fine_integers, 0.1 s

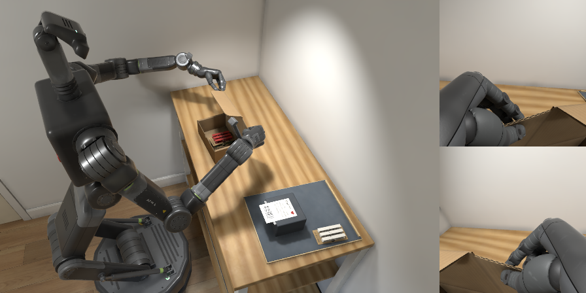R 559 -125 186, 18 80 -57, 98 -12 13, 0, tips 15 40 125, 17 54 126, 6 44 74, -10 40 66, -22 39 59. L 594 162 189, -2 -82 -57, -98 12 -13, 0, tips 15 -38 125, 21 -53 126, 4 -53 126, -13 -53 122, -28 -55 109. Base. Camera 22 -883 1048, 33 61 -72, 87 -49 -1
55924,-12508,18625,-17451,-16438,-10360,0,1521,3980,12483,1668,5392,12585,625,4386,7405,-994,3999,6590,-2158,3934,5925,59398,16230,18867,14903,-18103,9260,11,1522,-3789,12509,2136,-5327,12629,396,-5274,12633,-1256,-5280,12192,-2783,-5477,10901,0,0,0

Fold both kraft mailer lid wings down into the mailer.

55911,-12611,18612,-17453,-16435,-10357,0,1621,5465,11898,1862,3911,11998,625,4386,7117,-995,3998,6347,-2061,3935,5734,59375,16123,18767,14902,-18107,9245,0,1624,-4883,12102,2034,-4933,12370,397,-5131,12421,-1251,-4824,12180,-2775,-5058,10894,2,-16,2
